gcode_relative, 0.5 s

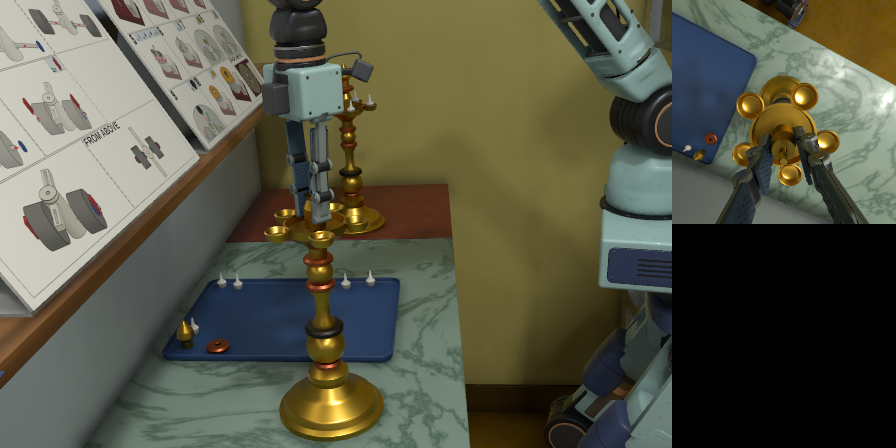R 464 373 325, 0 1 -100, -82 58 0, 28. Base. Camera 110 1185 630, 34 -87 -36, -94 -34 -7

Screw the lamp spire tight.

G91 G1 X0.0 Y0.0 Z0.0 A0.0 B0.0 C0.0 S38.9
